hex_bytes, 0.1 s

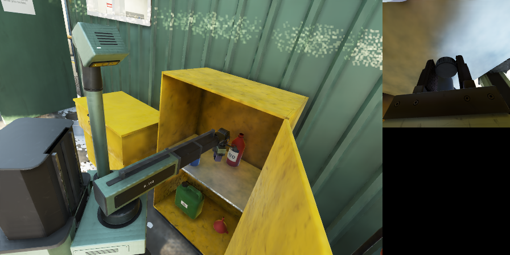R 281 721 948, 0 100 0, 11 0 -99, 36. Base. Camera 809, 7 48 88, 99 -14 0

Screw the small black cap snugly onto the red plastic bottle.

800800781800800800B85800800800
